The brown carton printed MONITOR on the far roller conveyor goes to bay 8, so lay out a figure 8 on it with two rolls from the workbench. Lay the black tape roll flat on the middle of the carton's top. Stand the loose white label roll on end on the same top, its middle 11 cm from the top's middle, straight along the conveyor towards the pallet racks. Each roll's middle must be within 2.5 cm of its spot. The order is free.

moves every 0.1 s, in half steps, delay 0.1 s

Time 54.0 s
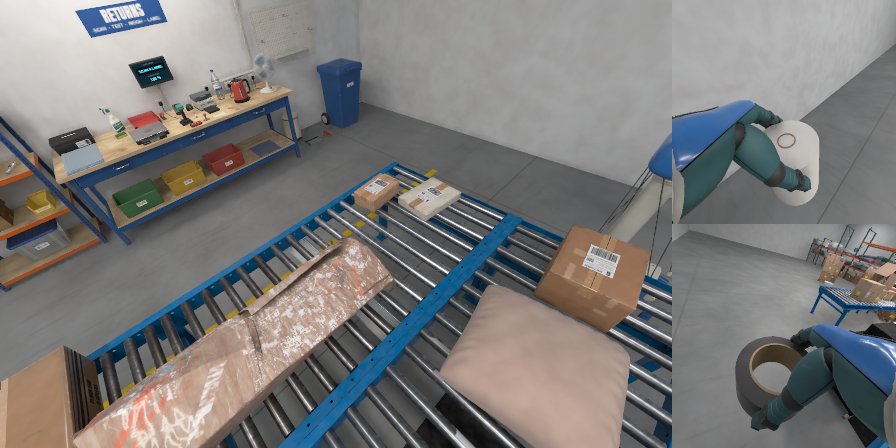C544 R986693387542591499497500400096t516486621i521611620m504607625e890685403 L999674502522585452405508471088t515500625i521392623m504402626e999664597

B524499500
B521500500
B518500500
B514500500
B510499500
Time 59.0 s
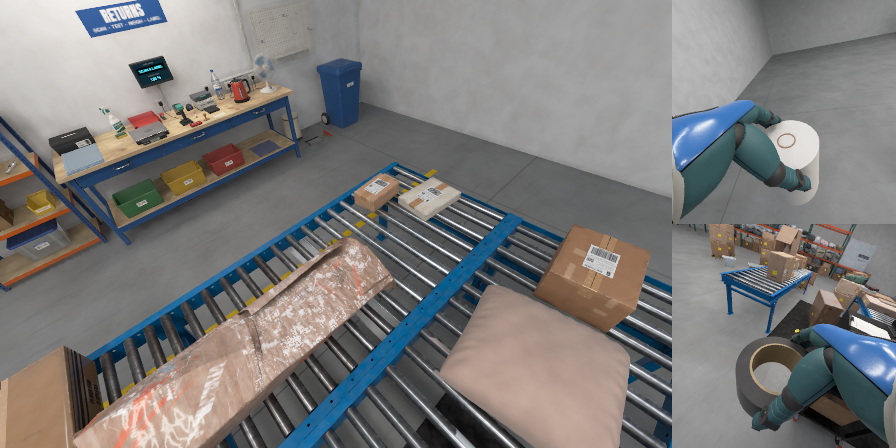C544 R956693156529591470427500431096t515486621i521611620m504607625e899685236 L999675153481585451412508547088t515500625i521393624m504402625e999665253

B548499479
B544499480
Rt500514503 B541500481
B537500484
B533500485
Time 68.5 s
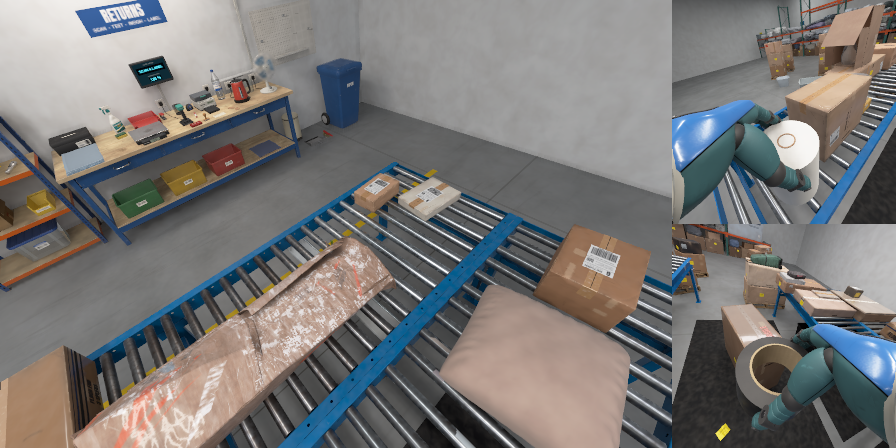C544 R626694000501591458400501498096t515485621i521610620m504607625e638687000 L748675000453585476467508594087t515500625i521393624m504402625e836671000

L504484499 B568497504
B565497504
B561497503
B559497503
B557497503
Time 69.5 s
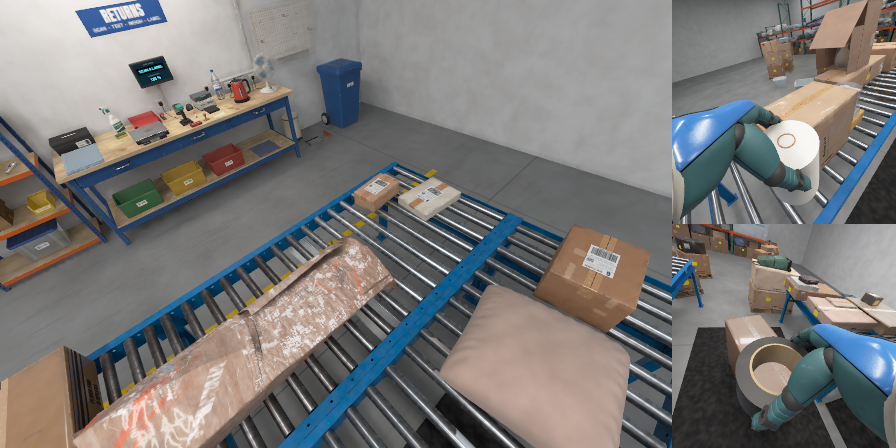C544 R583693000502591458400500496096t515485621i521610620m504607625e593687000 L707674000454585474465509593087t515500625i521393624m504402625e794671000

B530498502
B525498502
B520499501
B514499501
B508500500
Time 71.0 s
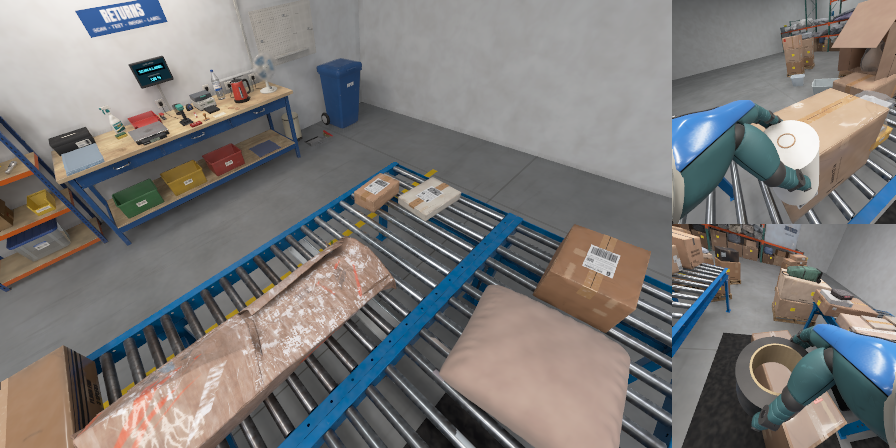C544 R558694000512591459404501474096t515485621i521610620m504607625e548686000 L703673000460585465445509583087t515500625i521393624m504402625e782667000

L522502506500498500500 B563485564
L527510498 B564486566
B566486568
L514504499 B565485566
L509498507500500500500 B565484565
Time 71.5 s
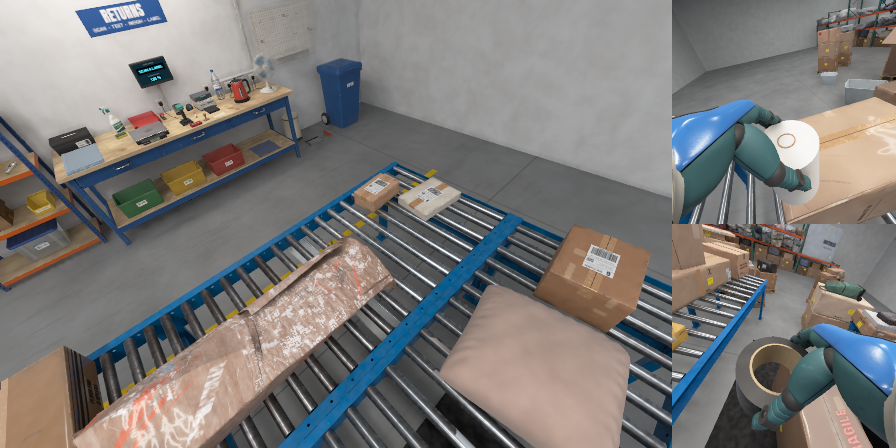C544 R562693000521591464413500450096t515485621i521610620m504607625e526686000 L722674000470585456425508566087t515500625i521393624m504402625e779664000

Rt501515503i500487504m500487502 B562484562
L503496514 B559485560
B553487554
B549488549
B542489542
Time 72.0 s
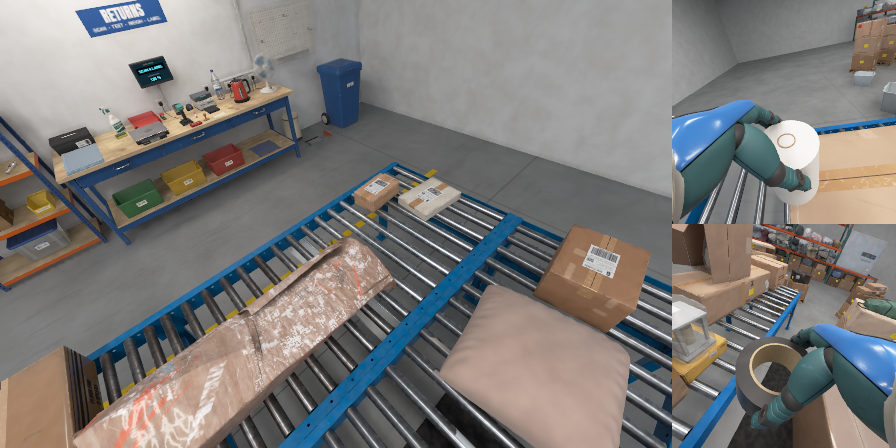C544 R573693000529591469426501433096t516486621i521611620m504607626e519686000 L738673000481585451413508549087t515500625i521393624m504402625e776664000

B534491534
B527493526
B518495518
Rt498514503m500487501 B509497510
hold
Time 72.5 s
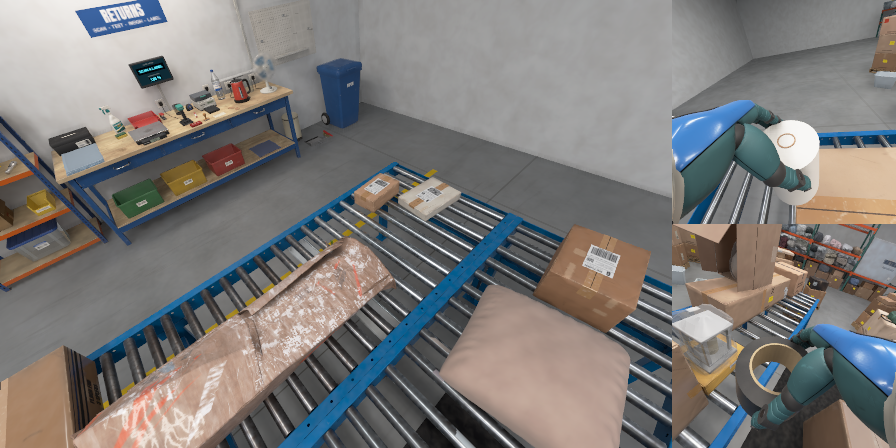C544 R583693000531591472432500426096t516486621i521611620m504607626e520686000 L748674000485585450409508541087t515500625i521393624m504402625e775664000

hold
Lt502461497m501513500
hold
hold
hold
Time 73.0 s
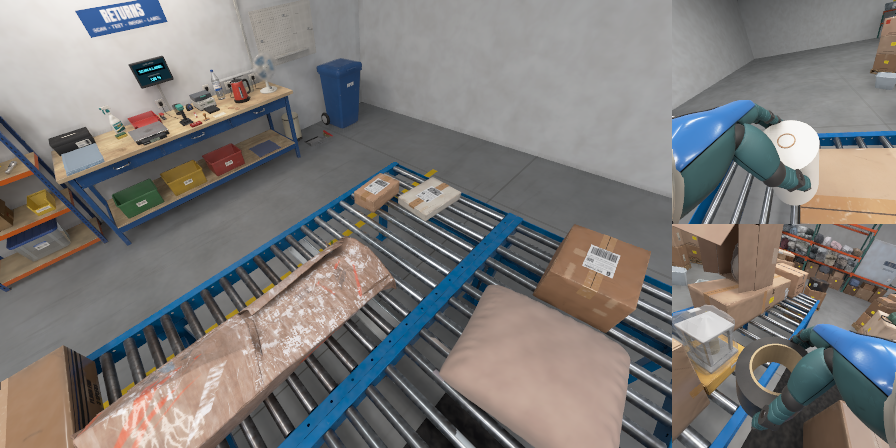C544 R582692000531591471432500426096t515485621i521610620m503607626e519685000 L747673000485585449409508541087t515500625i521393624m504402625e775665000

hold
hold
hold
hold
R517498500500496500500
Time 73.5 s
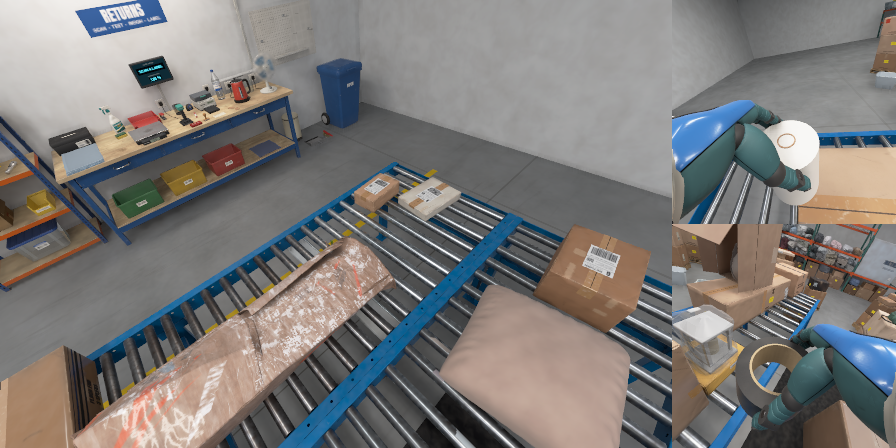C544 R582693000531591471432500426096t515485621i521610620m503607626e519686000 L748674000485585449409508541087t515500625i521393624m504402625e775665000

R540498493500492500500
R568498486500488500500
R587498480500486500500
R599496478499484498500
R600496480497484499500
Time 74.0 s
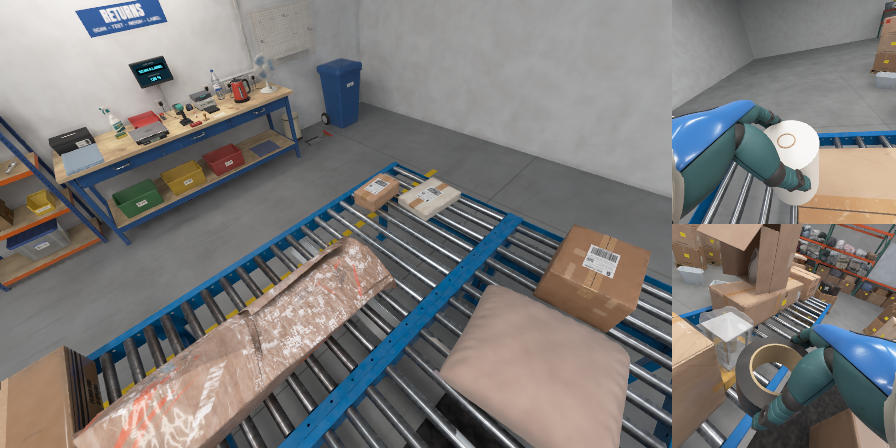C544 R601692000534591475440501420096t515485621i521610620m503607626e530687000 L747674000485585449409508541087t515500625i521393624m504402625e775665000

R602496481497482499500
R598496480500482500500
R598498480500482500500e585480442
R597498479497484499500
R597496479497484499500
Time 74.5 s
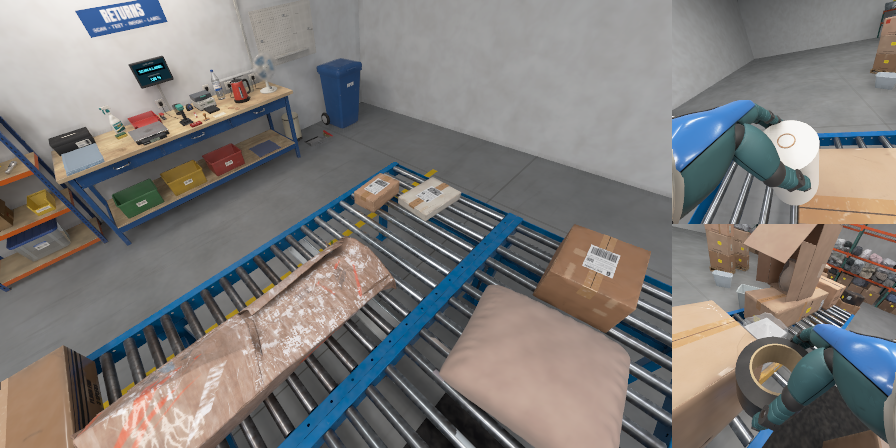C544 R628691000537591481454500411096t515485621i521610620m503607626e549686000 L748674000485585449409508541087t515500625i521393624m504402625e775665000

R598496480499482498500
R595498479499482498500 L496498506
R597498479499484498500
R598498480499484498500
R598500480497484499500
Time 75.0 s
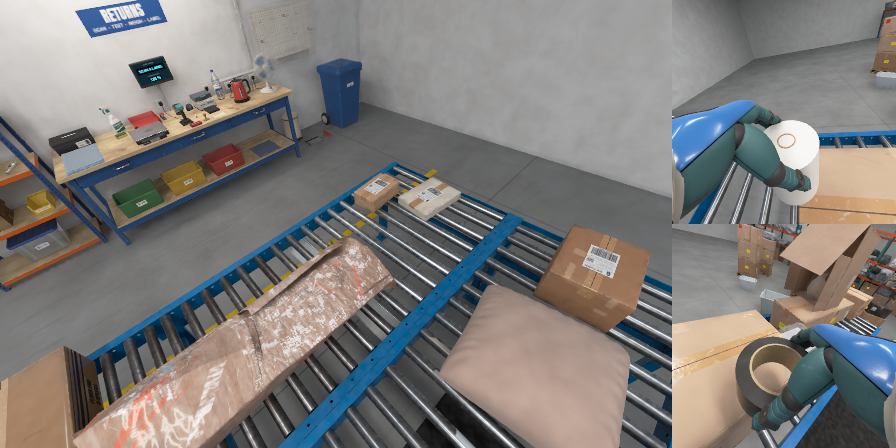C544 R656691000540591487468501405096t515485621i521610620m503607626e570684000 L748674000485585449409508541087t515500625i521393624m504402625e775665000

R597502479497482499500e602476485
R597504479499482498500e602474492
R595510479499484498500e603478498
R591520481497484499500
R582532484497486499500
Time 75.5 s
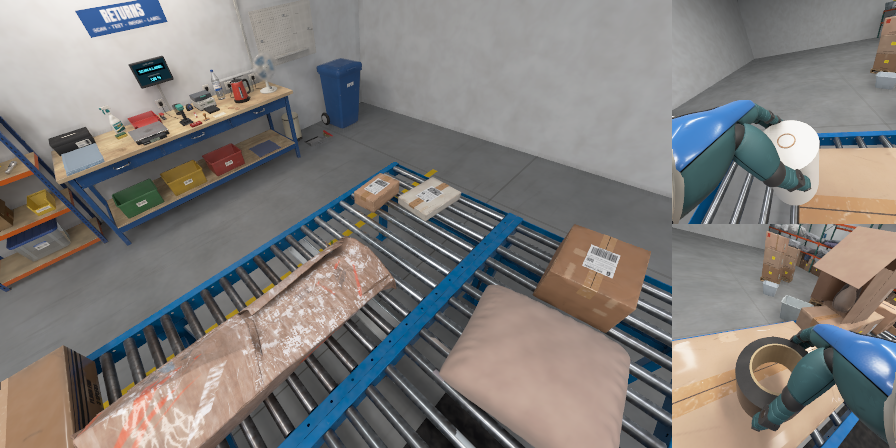C544 R680693000541591493482501402096t515485621i521610620m503607626e588681000 L748674000485585449409508541087t515500625i521393624m504402625e775664000

R568544486499488498500
R544546491499492496500
R520544496
R504538500499498498500
R497530503t499511502i500490503m501490501
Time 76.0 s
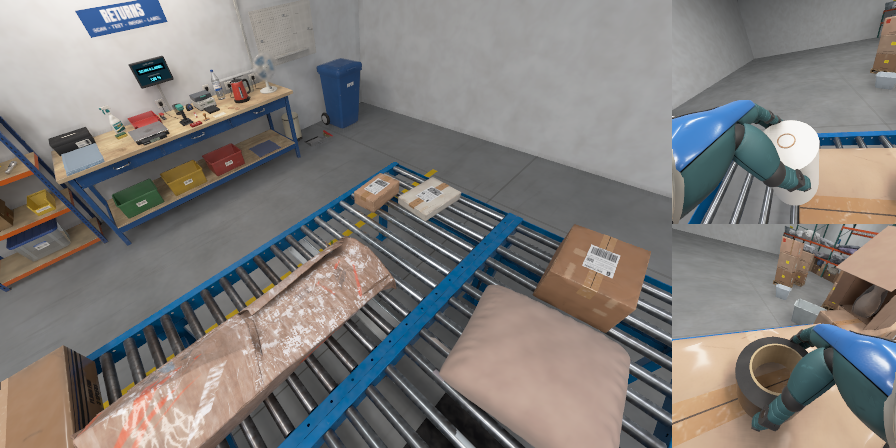C544 R695705000542591496490500400096t515485621i521610620m503607626e602686000 L748674000485585449409508541087t515500625i521393624m504402625e775664000

R493516505t500504501i500497501m500497500
Rt500499499i500501499m500501499
R496498506t500496498i500503499m500503499
Rt497494497i500504497m500504497
R496498506t502490495i500510493m500512492
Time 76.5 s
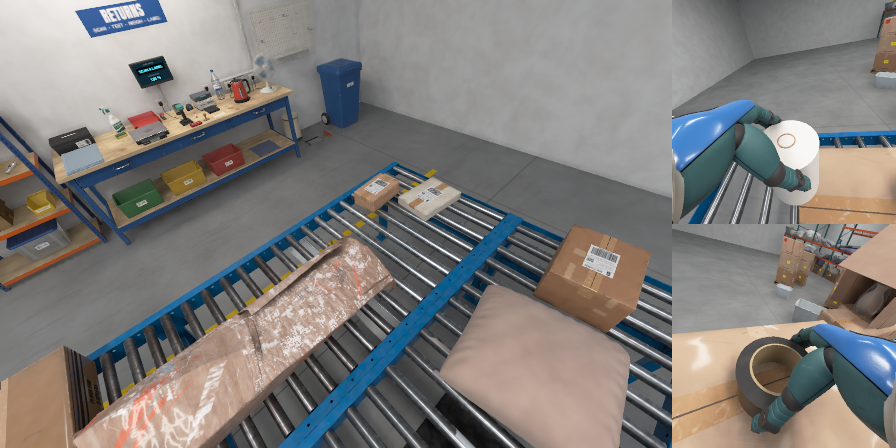C544 R695707000542591496490500400096t515483620i521614619m504610624e602687000 L748674000485585449409508541087t515500625i521393624m504402625e775664000

Rt501493496i500507495m500510493
Rt499496498i500502500m500506496
Rt500499499
Rm501500500
hold
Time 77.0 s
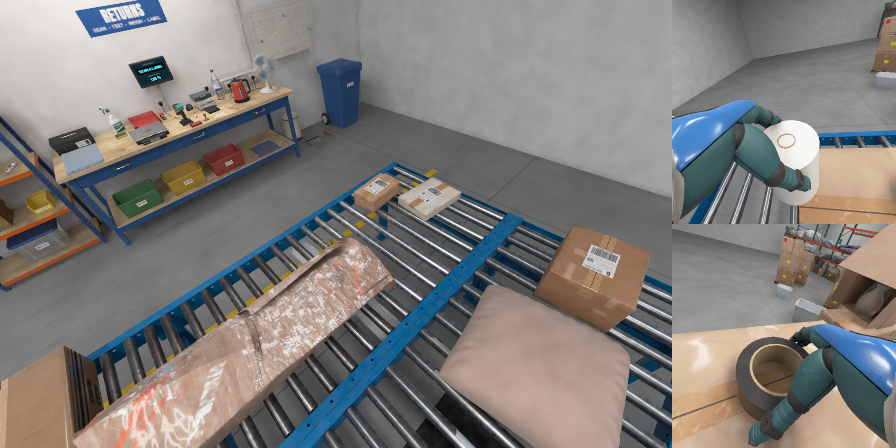C544 R695707000542591496490500400096t515474615i521619616m504620617e602687000 L748674000485585449409508541087t515500625i521393624m504402625e775664000

hold
R491474506
R486448508
R468424513
R451418517
R428426520500504500500e466454501
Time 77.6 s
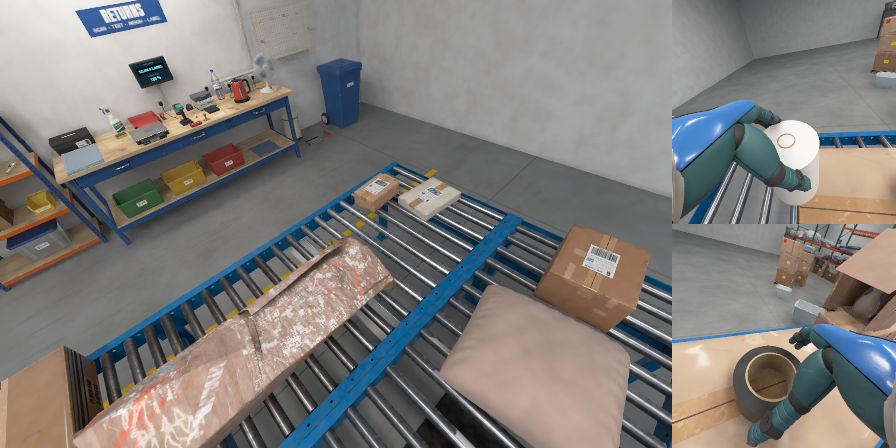C544 R691696000542591496490500400096t516474615i521619616m504620617e598681000 L748674000485585449409508541087t515500625i521393624m504402625e775664000

R410444523500506500500
R396464526500510500500
R391478529499514498500 L492496501
R389486529501516497500 L478496489500504500500
R389490529502518499500 L460496475500508500500
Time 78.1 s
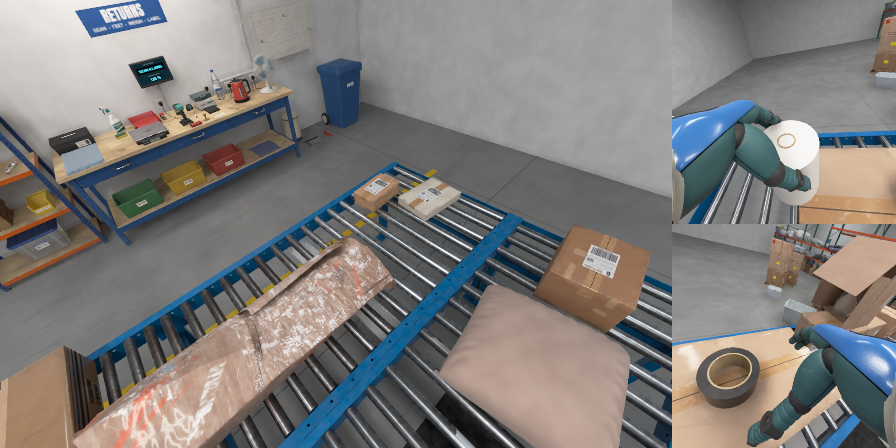C544 R667684000542590491482499402096t516474615i521619616m504620617e576680000 L747674000485585449409508541087t515500625i521393624m504402625e775667000

R391494529502518499500 L437494456500512500500
R392496526501518497500e436498517 L419492442500516500500
R388496527499520498500e437494521 L408492438499518498500
R386496528500520500500e439494524 L406492438499518498500
R388498532502520499500 L408494442500518500500
